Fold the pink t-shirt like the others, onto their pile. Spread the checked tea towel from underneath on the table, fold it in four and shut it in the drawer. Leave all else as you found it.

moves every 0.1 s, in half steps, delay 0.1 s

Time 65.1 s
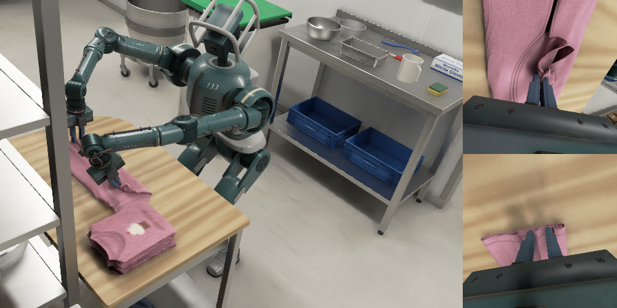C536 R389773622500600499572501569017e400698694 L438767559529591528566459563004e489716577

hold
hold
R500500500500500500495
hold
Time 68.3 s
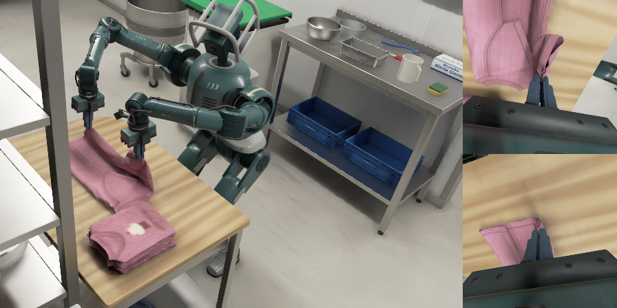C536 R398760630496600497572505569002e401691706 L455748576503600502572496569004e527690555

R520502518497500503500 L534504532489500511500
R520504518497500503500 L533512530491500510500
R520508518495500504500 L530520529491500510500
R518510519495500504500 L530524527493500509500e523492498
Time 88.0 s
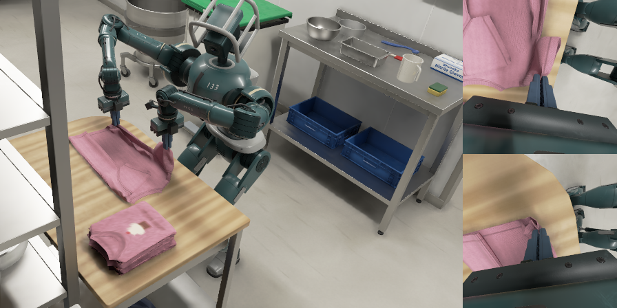C536 R419765648510599509577487562002e400692715 L472749596506600506576492564003e533688554

R488496492508500493500 L463490471509500490500
R490498491507500491500 L463496471509502490500
R490500491507500491500 L463500471509500490500
R488502492509500490500 L463508471509500490500
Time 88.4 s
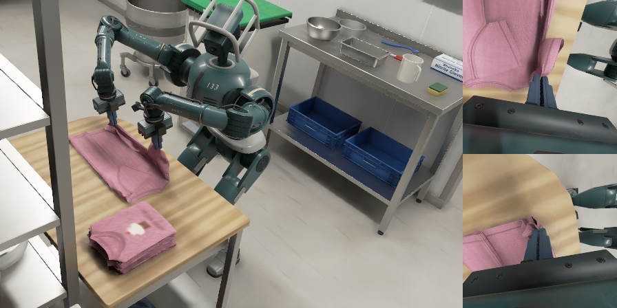C536 R417764646516598515576479561002e400693711 L465748590514598513576481562003e527691555

R488504492509500490500 L465512470508500493500e467514508
R490504491509500490500 L465516470508500493500e467512510
R491504493509500490500 L466518472509500490500
R489504493510500492500 L466522472509500490500
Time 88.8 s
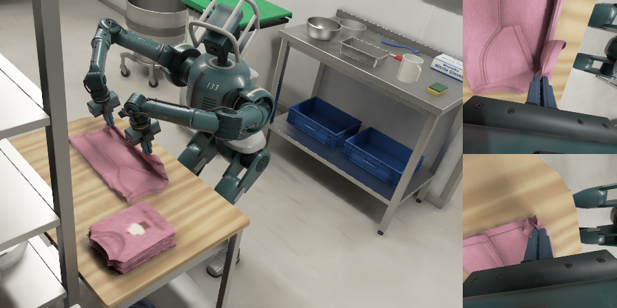C536 R415765644523595522574468559002e399695706 L456750583521596520574471561003e519694557

R491506493509500490500 L467524474509500490500
R491508493509500490500 L467524476509500490500
R491508493509500490500 L469526475509500490500
R492508495509500490500 L472530476507500491500
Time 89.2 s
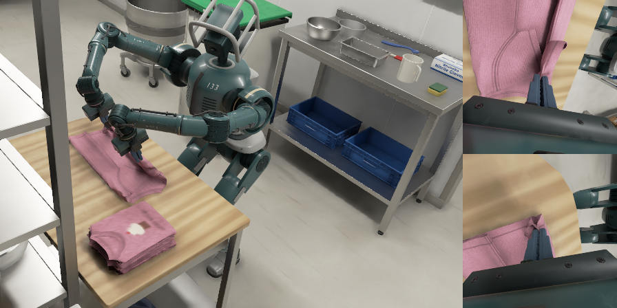C536 R413767643530591528572459556002e399697700 L450756578528592527571461558003e510701560

R493508494509500490500 L474534478507500491500
R494510496510500492500 L476538481507500491500
R494510496510500492500e503506473 L478538482508500493500
R494510496506500493500 L482532487506500493500
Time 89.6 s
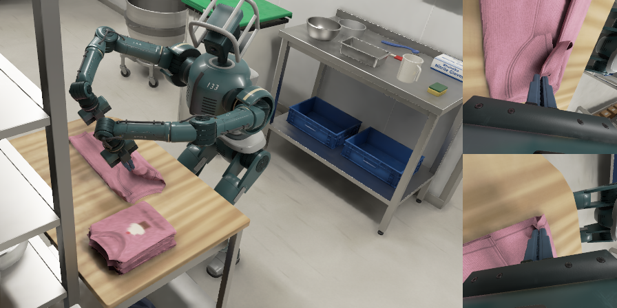C536 R411768642535587534569451554002e399699695 L445762574534589532569454556003e500709566

R495506498504500494500 L488524492505500496500
L494514496
hold
hold
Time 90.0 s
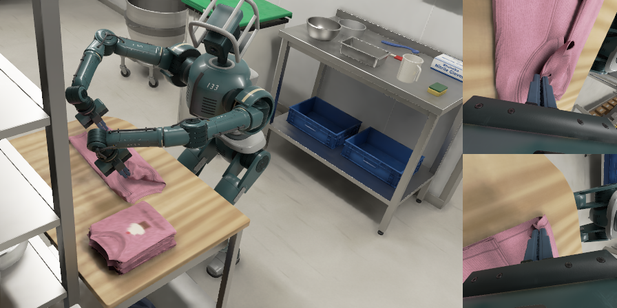C536 R411769642538585536567447552002e399700693 L443766572536587535567450555003e497712568

hold
R497502497497500503510 L497502497498500501510
R493502494496500506526 L493504494495500504525
R491500493493500509500 L489506493494500507500
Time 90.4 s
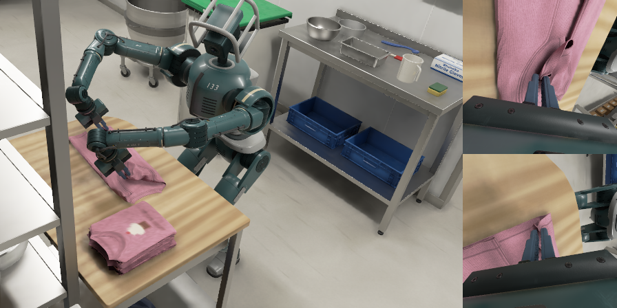C536 R410770641536586535568450553016e399700693 L442767572535588533568452555017e497712568

R490500491489500511500 L488504492492500507500
R488500490488500513500 L488502490491500510500
R485498489488500513500 L488500490491500510500e505484496
R487498488488500513500 L488498490493500509500
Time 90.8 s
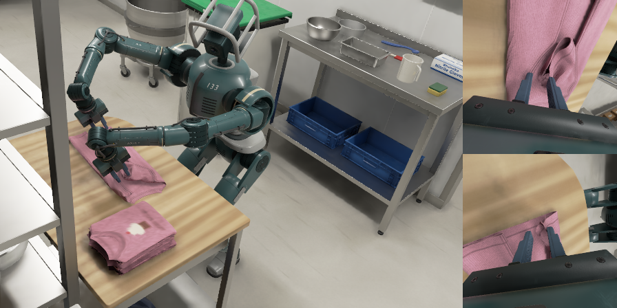C536 R407769639529592528572460557028e399698696 L440767569529592528571460558028e498710568

R488500490487500511500 L488496492492500507500
R491498493489500511500 L493498494492500507500
R492496495488500513500 L497496497493500509500
R494494496488500513500 L499492498493500509500
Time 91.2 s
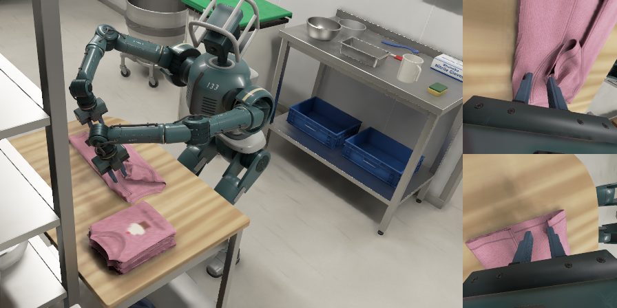C536 R405769637520596519575472560028e399697699 L438767568524595522573467560028e500708566

R494492496488500513500 L499488498491500510500
R494488496490500512500e505482519 L498486501491500510500
R497484497490500512500 L500482500491500510500
R497480499489500511500 L499480498491500510500
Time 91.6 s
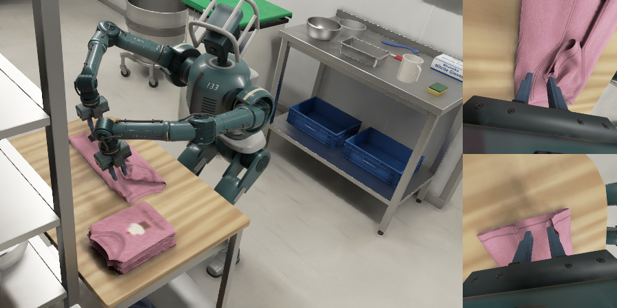C536 R404767636511599511577484562028e400694703 L438764568517597516575477562028e504704564

R496478500489500511500 L499478498491500510500
R496478500491500510500 L498478501493500509500
R497478499493500509500 L500478500494500507500e514476497
R500478500492500507500 L500476500494500507500
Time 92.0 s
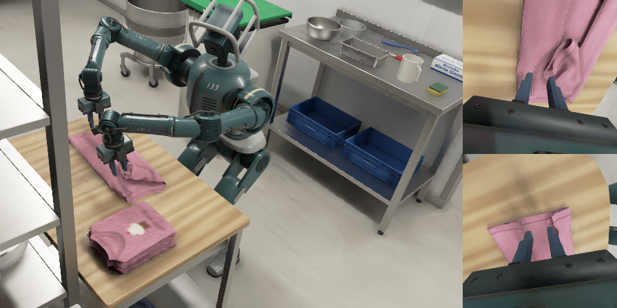C536 R403762636504600504578494563028e401691708 L438759568510599510576485563028e508700562

R500480500492500507500 L500478500494500507500
R498482501 L500482500496500506500
R498486501497500503500 L500488500497500503500
L500492500
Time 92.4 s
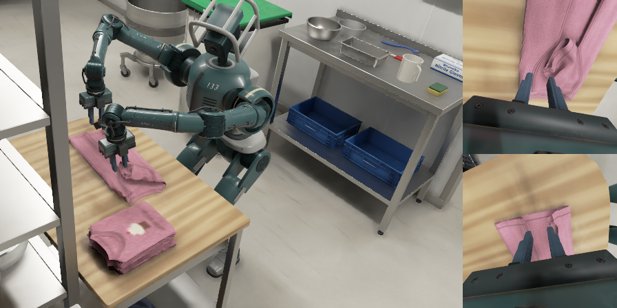C536 R403758636500600500578500563028e401690711 L438755568506600507577491563028e510697562

hold
hold
hold
B500499500
B500495500
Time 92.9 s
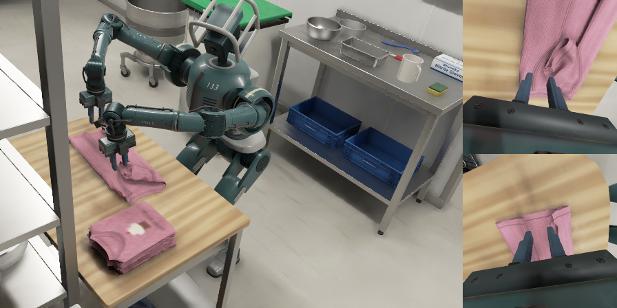C536 R403758636500600500578500563028e401690711 L438755568506600506577491563028e510696562

B499488501
B499482501
L498500501 B499476501
B499472501
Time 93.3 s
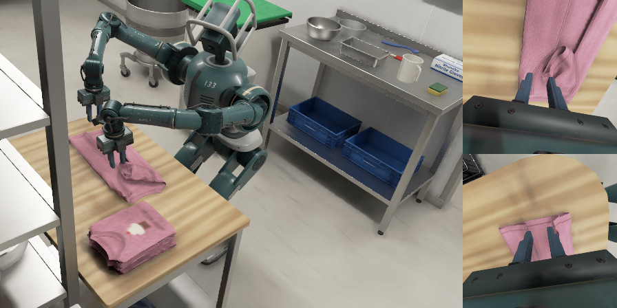C536 R399758641500600500578500563028e397690716 L434755573506600506577491564028e506696567

B499469502
B498466502
B498464502
B498463502
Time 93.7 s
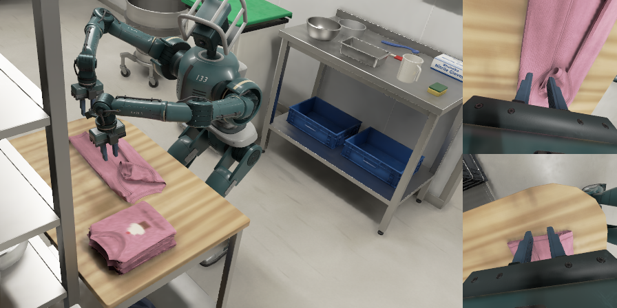C536 R390758651500600500577500563028e387690726 L425755583506600506576491564028e497696578

B499464502
B499466502
B499469502
B498472501
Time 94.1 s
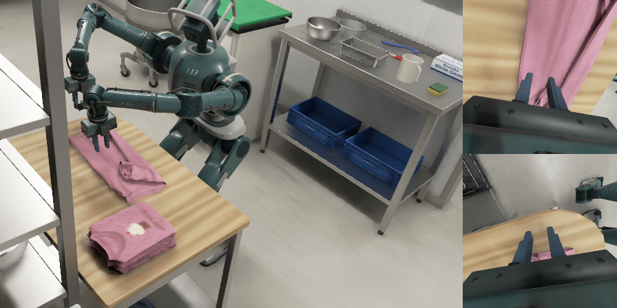C536 R380758662500600500577500564028e377690736 L416755594506600506576491564028e488696588

B499476501
B499482501
B500488501
hold
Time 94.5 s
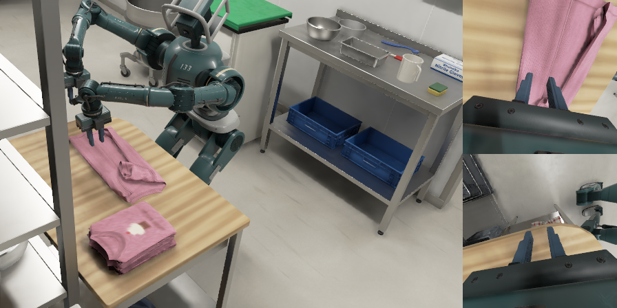C536 R375758667500600500577500564028e372690742 L411755600506600506576491565028e483696595

hold
hold
hold
hold
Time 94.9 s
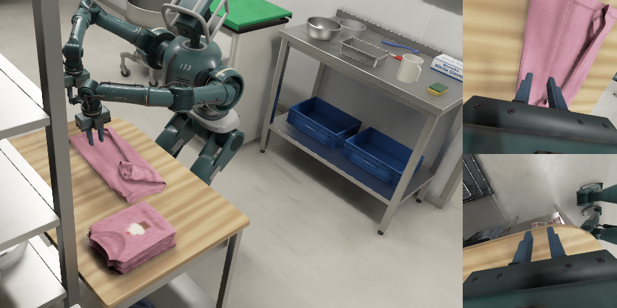C536 R375758667500600500577500564028e372690742 L411755599506600506576491565028e483696595

R508500499500508500500 L494500502500508500500
R518500497497518499500 L491500505498518501500
R526500496496526500500 L485500510498528501500
R534500494496534500503 L481500511499536503503
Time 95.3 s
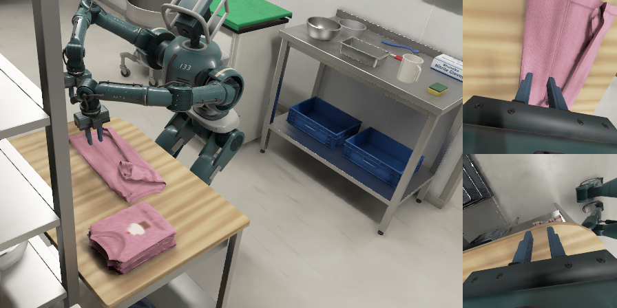C536 R378758667500600498584501555028e372689742 L409755601507600505583492555028e481697596

R537500490495538498500 L477502513499538503500
R537502490495540498500 L478504515497540503500
R537502490495538498500e507484491 L478504517496540501500
R537502490495538498500 L478502515498540501500e477498519
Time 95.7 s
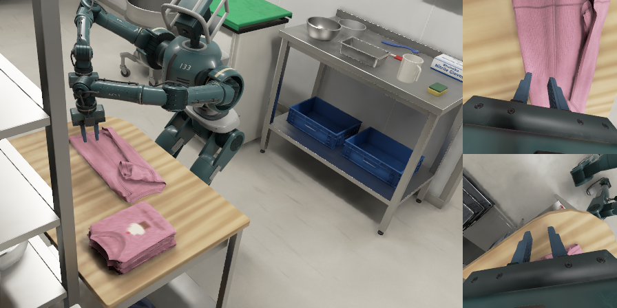C536 R386758665500600495596502529031e373687741 L404755604506600501595493529031e476699599

R536500488495540498500 L476502515498540501500
R536502487497540497503 L476502515499538503503
R535502485497538497500 L477504519498538501500
R534502483495538498500 L479504519498538501500
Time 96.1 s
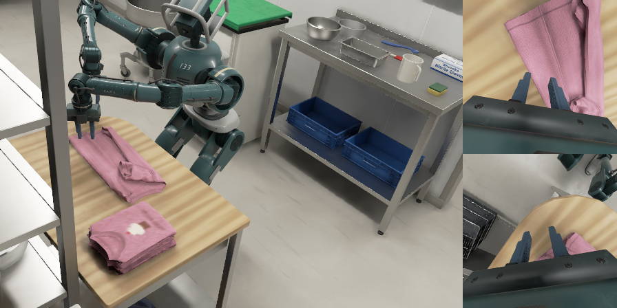C536 R394759662499600492600501501034e374684737 L399756607506600499600494501034e471699603

R532502484495540498500 L477506519500540500500
R531504480494540496500 L477506519500540500500
R530504478496538495500e513482472 L478506521498540501500
R529504476496538495503 L478506521498538501503
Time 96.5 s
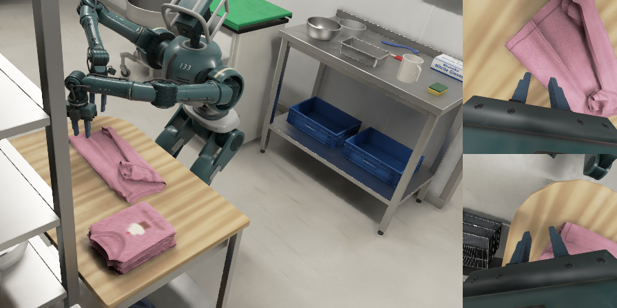C536 R400759659498599489596499472034e376681732 L395757611506600496596493472034e467701607

R529504474497538497500 L476508522500538500500e479504525
R527506475497538497500 L476510522500540500500e478504526
R526512473496538495500 L477514524499540498500e478508527
R527516470495540491500 L478520526499540496503
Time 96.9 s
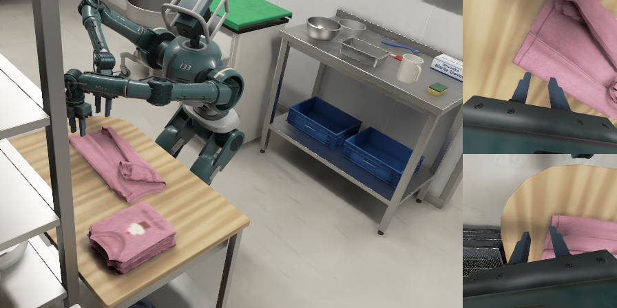C536 R406761653497599488584496447037e379678724 L390759616505600494584493446037e462703612

R526522467494540489500 L476524528498538494500
R524524467496536489500 L478526527498536494500
R520522473496528491500 L482522522500530494500
R514516480498522494500 L487518516500524496500
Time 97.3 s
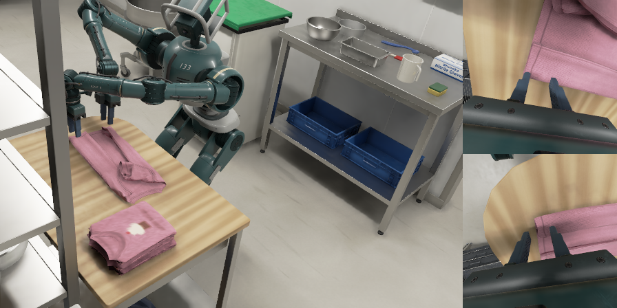C536 R412766647500599485567489427037e381679716 L385764621508599492566488426037e456707620

R507508489499512496500 L493510509
hold
hold
hold
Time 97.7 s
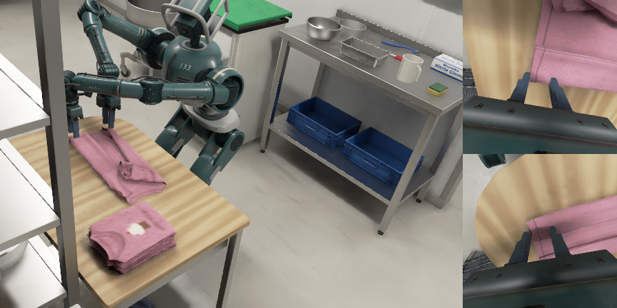C536 R412767645501599484563487423037e381680715 L385765623508599491562488423037e455708622

R499504503 L498504501
R497510503 L497510503
R497518503 L496516506
R497522503e500502496 L496522506
R499524503 L497526503
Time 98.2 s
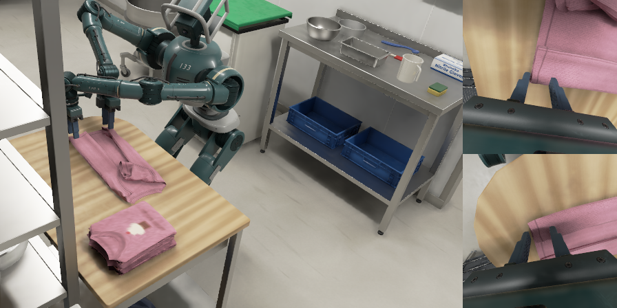C536 R412769646501599484563487423037e381681714 L384768623508599491562488423037e454710623

R500522500 L500524500
R500520500 L500518500
R500514500 L500514500
L500510500
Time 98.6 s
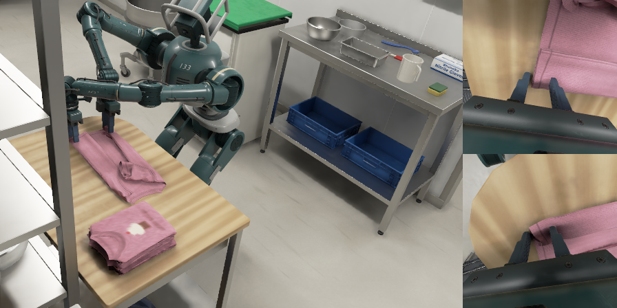C536 R412773646501599484563487423037e381682713 L384772624508599491563488423037e454712623

R498510501500500500500
hold
hold
R499510498499500498496 L501510497499502498497
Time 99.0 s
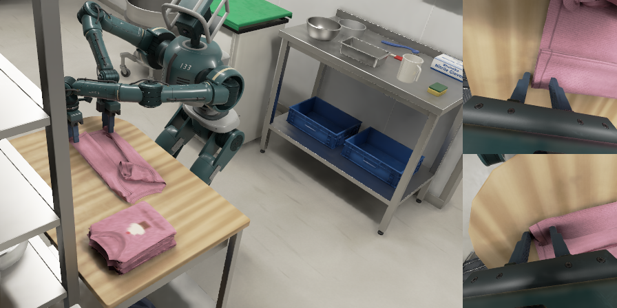C536 R412773646501599484563487423037e381682713 L384772624508599491563489423037e454712622

R501510497499500498490 L503510497499502498492
R502510495500500500490 L505510496499500498500
R504510494500500500487 L504510494499500498487
L506510493
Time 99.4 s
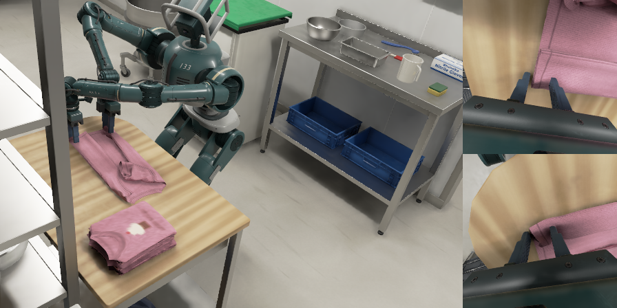C536 R412773646500599485563489423027e381682712 L383772624507599491562489422031e455712622

R505508492497500497490 L509510490499500496490
R507508489 L507508491
R505508490497500499495 L505508492501498497492
R504508492 L505508492
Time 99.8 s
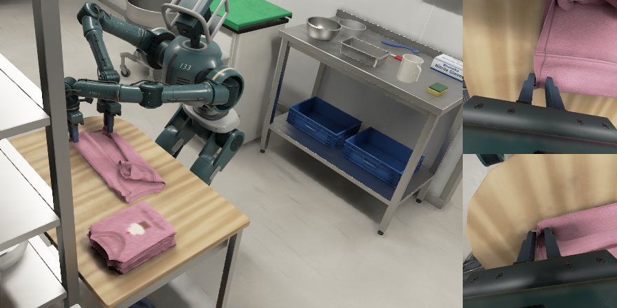C536 R413773645500599484563487424015e382682711 L385772622508599491562488423014e455712621

R504506494499500498495 L505510496500500500496
R506508493 L504510494
R504508494500500500497 L504510494499500498497
L504510494501500497500
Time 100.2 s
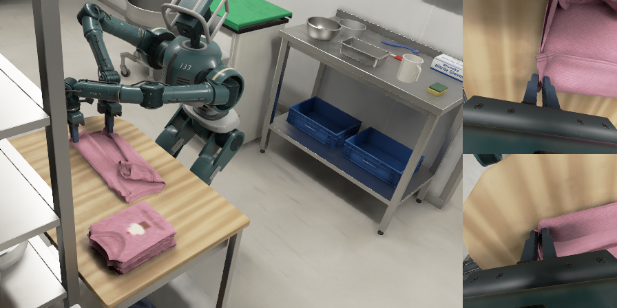C536 R414773644500599483563487424006e382682711 L385772622508599490562488423008e456712620

R503508497502500499500
L502510495
hold
L503510497
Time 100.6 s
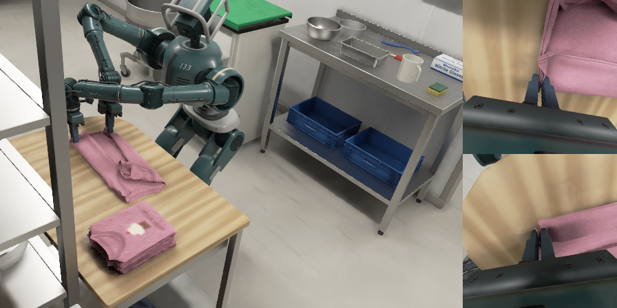C536 R414773643500599483563487423006e382682710 L386772621508599491562488423008e456712619

hold
hold
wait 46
R501496497 L501498497
R503482497503500501500 L502486495503500501500e506482493
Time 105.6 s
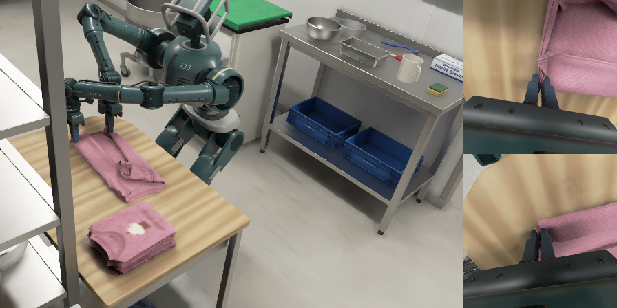C536 R414773643501599484563487423005e382682710 L386772621508599491562488423007e456711619

R504462494501500504500 L504468492503500503500
R507448491502500506495 L507452491503500503500
R508444486503500507500e523468493 L508446488504500505495
R511446483505502507500e527468488 L511446485507500506500
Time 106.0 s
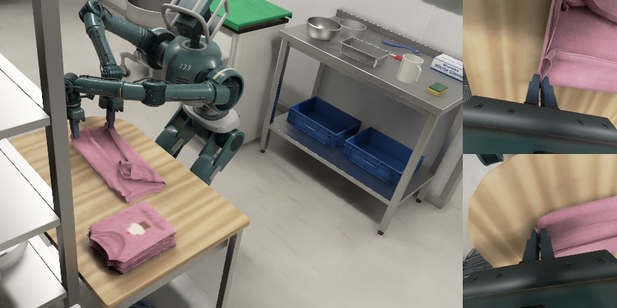C536 R415763641497599485563491423003e385677710 L387763619506600493562491422005e459706616

R514448480505502509500 L514448480507500506500
R517452477505502509500 L515452477507500506500
R517454472505502509500 L517454472509500507500
R518456470506502511500 L520458469509500507500
